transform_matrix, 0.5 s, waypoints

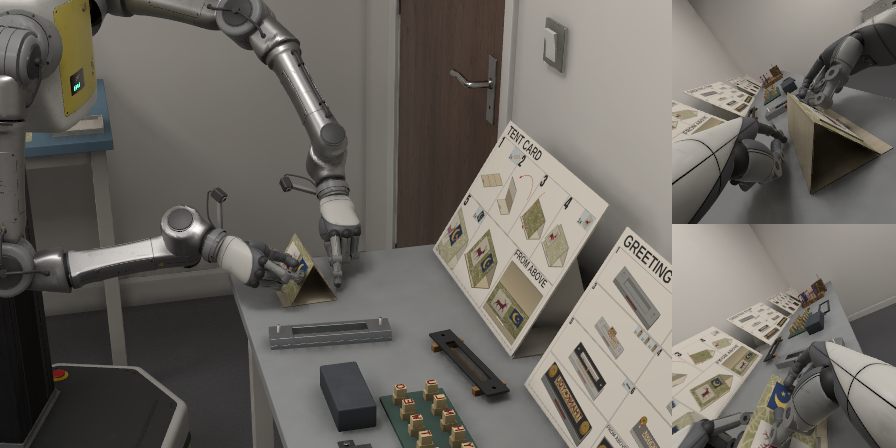R 602 -306 57, 88 32 -35, 34 -94 0, 19, tips 16 27 123, 17 75 124, 7 49 67, -11 47 60. L 659 -211 3, 2 -22 -98, -39 90 -21, 0, tips 27 -85 103, 33 -114 132, 5 -44 70, -11 -41 63. Base. Camera 831 -2086 969, -8 91 -42, 100 9 -1
right matrix: 0.332 0.343 0.879 0.602 0.122 -0.939 0.320 -0.306 0.935 0.001 -0.353 0.057; gripper: 0.019; thumb: 0.016 0.027 0.123; index: 0.017 0.075 0.124; middle: 0.007 0.049 0.067; ring: -0.011 0.047 0.060
left matrix: -0.921 -0.388 0.018 0.659 -0.382 0.897 -0.221 -0.211 0.069 -0.211 -0.975 0.003; gripper: 0.000; thumb: 0.027 -0.085 0.103; index: 0.033 -0.114 0.132; middle: 0.005 -0.044 0.070; ring: -0.011 -0.041 0.063
base: 0.000 0.000 0.000

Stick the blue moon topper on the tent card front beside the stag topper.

right matrix: 0.330 0.344 0.879 0.594 0.122 -0.939 0.321 -0.310 0.936 0.001 -0.352 0.057; gripper: 0.004; thumb: 0.018 0.042 0.119; index: 0.020 0.060 0.119; ring: -0.011 0.046 0.061
left matrix: -0.922 -0.386 0.018 0.663 -0.380 0.899 -0.218 -0.210 0.068 -0.208 -0.976 0.011; thumb: 0.027 -0.085 0.102; index: 0.031 -0.118 0.131; middle: 0.006 -0.043 0.070
base: 0.000 0.001 -0.001
